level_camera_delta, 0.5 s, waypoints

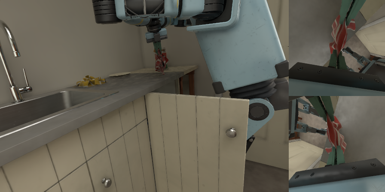R 88 -11 1007, 11 97 -20, -99 12 3, 4. L 87 -1 909, 11 94 31, 99 -11 -2, 4. Base. Camera 1064, -3 26 96, 99 12 0

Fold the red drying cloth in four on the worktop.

R545504468499536494496 L514505475498536493497 B499500500
